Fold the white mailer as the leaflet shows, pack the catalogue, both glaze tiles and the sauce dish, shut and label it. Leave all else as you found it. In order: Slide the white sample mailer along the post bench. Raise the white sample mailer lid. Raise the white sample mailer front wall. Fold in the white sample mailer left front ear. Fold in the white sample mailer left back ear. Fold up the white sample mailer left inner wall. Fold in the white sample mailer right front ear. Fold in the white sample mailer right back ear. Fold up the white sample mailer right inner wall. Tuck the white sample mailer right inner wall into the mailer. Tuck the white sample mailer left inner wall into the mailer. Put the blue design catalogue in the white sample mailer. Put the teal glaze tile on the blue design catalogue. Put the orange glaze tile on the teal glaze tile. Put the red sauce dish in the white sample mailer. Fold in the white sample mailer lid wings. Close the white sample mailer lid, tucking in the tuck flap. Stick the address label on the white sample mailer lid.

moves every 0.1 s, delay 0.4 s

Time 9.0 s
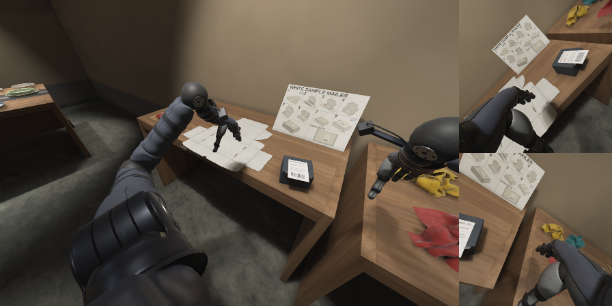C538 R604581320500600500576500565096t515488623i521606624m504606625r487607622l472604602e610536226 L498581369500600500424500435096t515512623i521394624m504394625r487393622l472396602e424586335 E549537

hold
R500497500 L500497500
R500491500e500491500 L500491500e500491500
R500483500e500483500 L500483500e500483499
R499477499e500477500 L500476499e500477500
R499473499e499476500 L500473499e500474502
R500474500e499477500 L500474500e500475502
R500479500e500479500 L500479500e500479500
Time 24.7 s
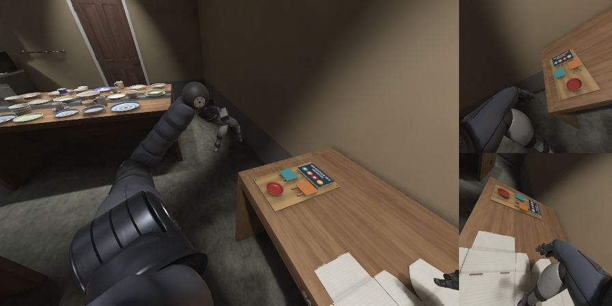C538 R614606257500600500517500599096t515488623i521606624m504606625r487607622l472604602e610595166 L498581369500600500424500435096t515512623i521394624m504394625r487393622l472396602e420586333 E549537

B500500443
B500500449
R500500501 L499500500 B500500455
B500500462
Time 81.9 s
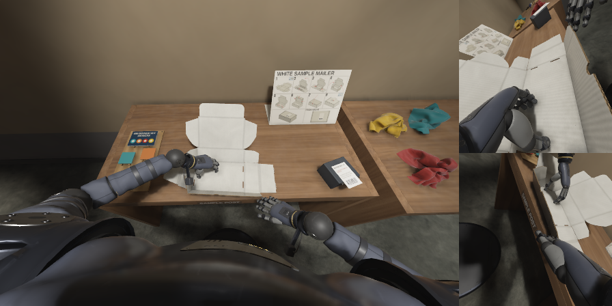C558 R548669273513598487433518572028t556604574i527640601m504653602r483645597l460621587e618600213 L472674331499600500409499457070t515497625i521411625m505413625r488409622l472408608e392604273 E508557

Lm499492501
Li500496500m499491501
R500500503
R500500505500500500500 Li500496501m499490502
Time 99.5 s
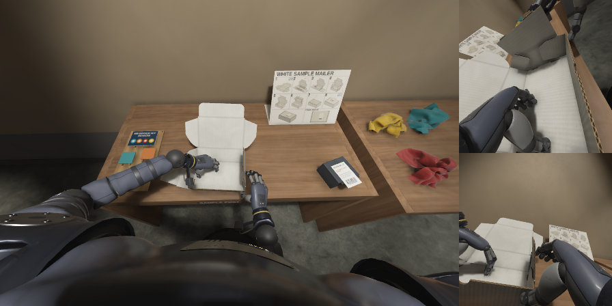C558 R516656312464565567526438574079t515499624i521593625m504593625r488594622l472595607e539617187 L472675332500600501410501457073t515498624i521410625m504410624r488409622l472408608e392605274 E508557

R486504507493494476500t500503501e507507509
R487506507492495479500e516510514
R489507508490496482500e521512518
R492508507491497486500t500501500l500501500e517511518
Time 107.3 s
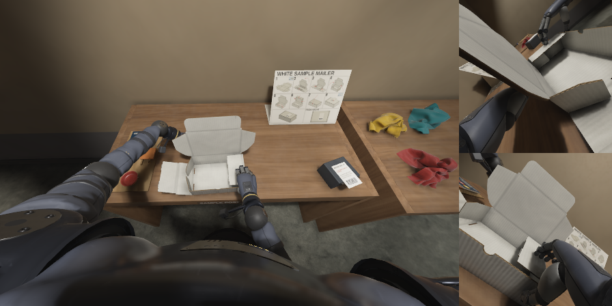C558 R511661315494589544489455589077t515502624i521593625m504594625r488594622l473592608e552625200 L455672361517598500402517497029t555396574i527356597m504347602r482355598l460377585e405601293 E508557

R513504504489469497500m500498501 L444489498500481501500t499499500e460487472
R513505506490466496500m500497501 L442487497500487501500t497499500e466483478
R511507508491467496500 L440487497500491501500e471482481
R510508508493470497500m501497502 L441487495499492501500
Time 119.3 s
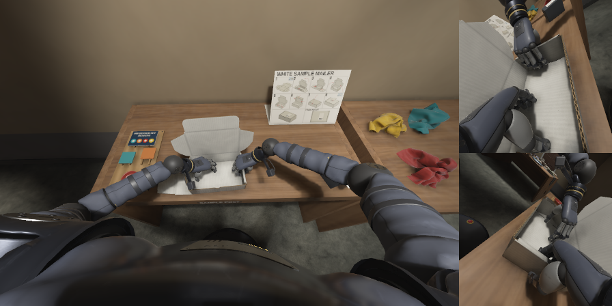C558 R515674331500600500400500491009t516536623i522559625m504561623r488562621l472562610e591593288 L470674329500600500417500444076t515500624i521406625m504410624r488408621l473407608e392608265 E508557

R501473503t499494501i499504500m500503501
R501471503499499500500 Lt501484500
R501469503i499501500r500501500 Lt501485501
R502473503 Lt501486501i500506501
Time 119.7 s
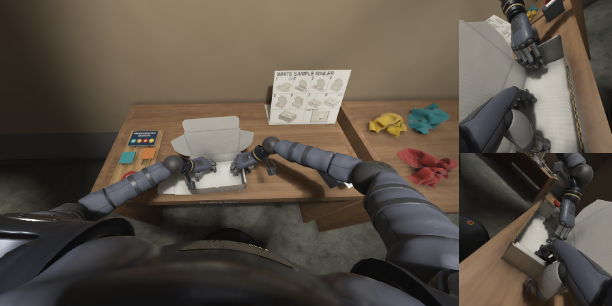C558 R515669330500600500400500490039t516520624i522574625m504575624r488574622l472577610e593591289 L470674329500600500417500444076t515499624i521406625m504410624r488408621l473407608e392608265 E508557

R501484503 Lt501488501m500502501
R502496503499499500500 Li500505501
R511502508499497500500
R519504511500496500500e504497499 Lt501487501i500506501
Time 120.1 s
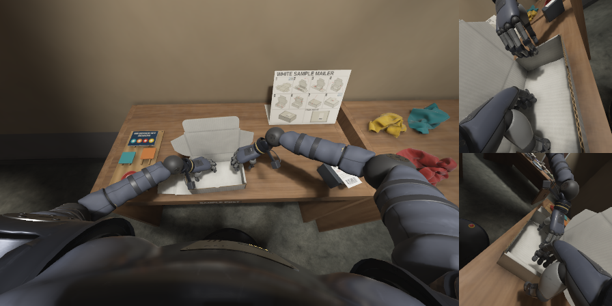C558 R516656331500600500401500489044t515517624i521576625m504576625r488576621l472579609e597585290 L470675329500600501417500444076t515499624i521406625m504410624r488408621l473407608e392608265 E508557

R514504508 Lt501486501
R505504505 Lm500503501
R499508503 Lt501485501i500507501
R499513502 Lt501483501
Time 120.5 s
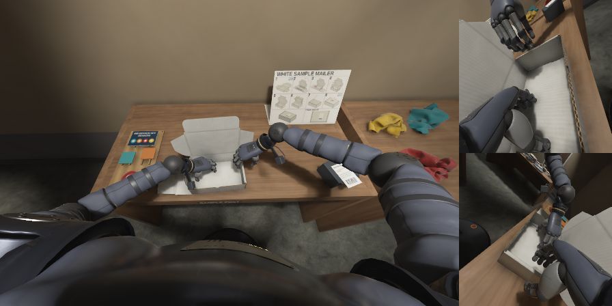C558 R519653332500600499401499486044t515517625i521576625m504576625r488577621l472579609e599583290 L470674329500600501417500444076t515499624i521406626m504410624r488408621l473407608e392608265 E508557

R500515502 Lt501483500i500508500
R501515502 Lt501482500m500504501
R502519503 Lt501481500i500510501
R503522503m499503502 Lt501483500i500508501
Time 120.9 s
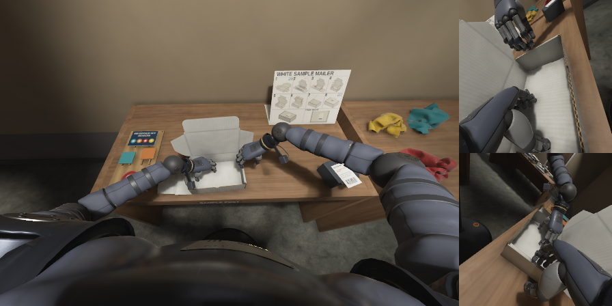C558 R522656333499600500401499485044t515517625i521576625m504576625r488577621l472579609e600583290 L470675329500600501417500444076t515499624i521406626m504410624r488408621l473407608e392608265 E508557

R504521503i500503501 Lt501489501i500506501m500503501
Ri500504501m499505504 Lt501495500i500505500m500502500
Rm499506504 Lt501498500i500504500
Ri500505502m499507505 Lt501501500i500502500m500501500
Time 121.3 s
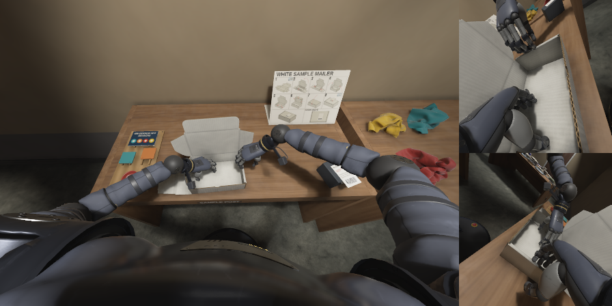C557 R521657334497600500401497485042t515517625i521574625m505573623r488577621l472579609e599585290 L470675330499600501418500443071t514494624i521408625m504409625r488408621l473407608e392608266 E508557

R504515503t500495500i500511502m498513505r500505500l500505500 Lt501502500
R504494503t500487500i500522501m498521504r500514500l500512500 Lt501502500
R499476503499503495500t500487500i500524499m498525503r500514500l500512499e508480506 Lt501503500i500501500
R481472502499512497500i500511499m500516500 Lm500499501
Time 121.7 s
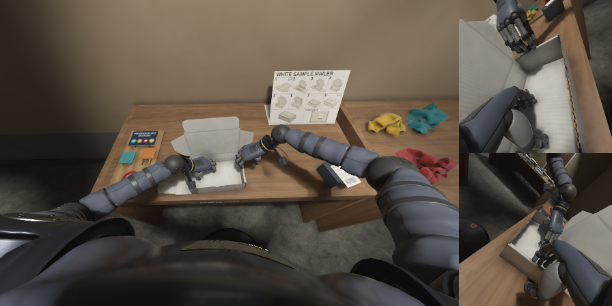C557 R521657334496600500401496485042t515517625i521574624m505573623r488577621l472579609e598585290 L470675330499600501418500443067t514492624i521409625m504410624r488408621l473407608e392608267 E508557

R467482499499522498500i500498500m501500499 L494514496m500498501
R458494497499527499500i500494500m501494499l500503499 L494495495t500502501
R455502498500528500500m501494499e483508507 L495473496
R462515497500524500500e479521502 L498452499t500503500i500499500
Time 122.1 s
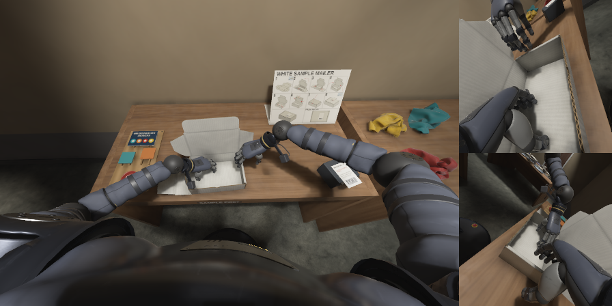C558 R520650333499600500401499489076t515505625i521596625m503596627r488590621l472591609e600581289 L470674329500600500417500444068t515494624i521411625m504412624r488408621l473407608e391608265 E508557

R474529496500517500500 L498444498500501501500t500501500
R488543498500510499500m500499500 L489452495498503505500
R497553499 L477464494496506510500
R501550500500501499500 L463478493493509515500
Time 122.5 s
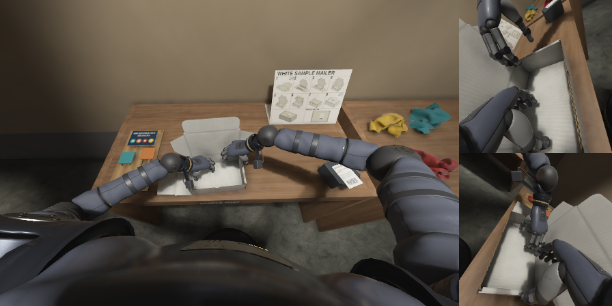C558 R504649330500600499403500526073t515503625i521591625m504592626r488592621l473592608e597579291 L469667326498600498417498444071t515496625i521410625m504409625r488408621l473407608e390606263 E508557

R501539500 L453486491492512519500
R500528500 L449489489491513521500
R500521500500500500500 L448490488491513521500
R503518498 L448491490491513521500
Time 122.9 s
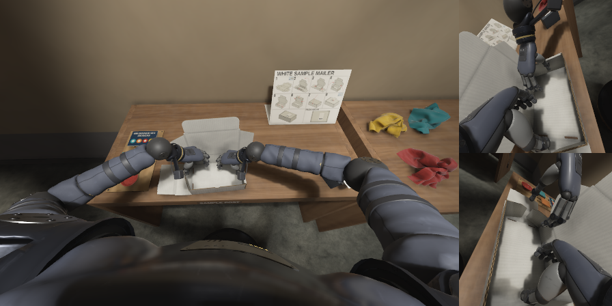C558 R499667330501600499407502538073t515503625i521591625m504591626r488592621l473593608e588591290 L461648324488599496415487449073t515497625i521409625m504409625r488408621l473407608e383597268 E508557

R504518498m500505501 L448493492491513521500
L448493493491512521500
Rm500507501 L450493492492512521500
Ri500503500 L467495495495508514500
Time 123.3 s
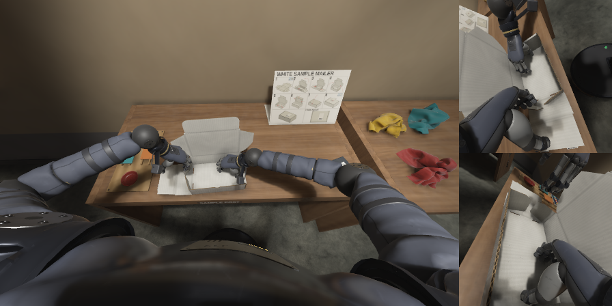C558 R497675332500600500407500538071t515502624i521589625m504587624r488592621l473593608e585596290 L438643320458590489416457468073t515497625i521409625m504409625r488408621l473407608e376585273 E508557

Rt500502500m499509501 L487499500
Ri500503501m499509502
Ri500503501m499510502 L500502503499500500500
Rm499510502 L500502503
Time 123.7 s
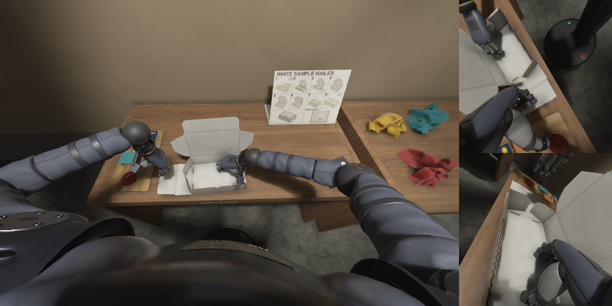C558 R497675332500600500407500538071t515502624i521589625m504587624r488592621l473593608e584596289 L416638315431572490429431489073t515497625i521409625m504409625r488408621l473407608e372577272 E508557

Ri501504500 Lt514493501i501493499m500497500
Rt500502501m499509502 Lt542470495i502481496m500486500r499492500l499498499
Lt555444479i504464485m500465496r498477496l496491496
Ri501505499m499510501 Lt539427461i505460477m501449483r496457484l491480488
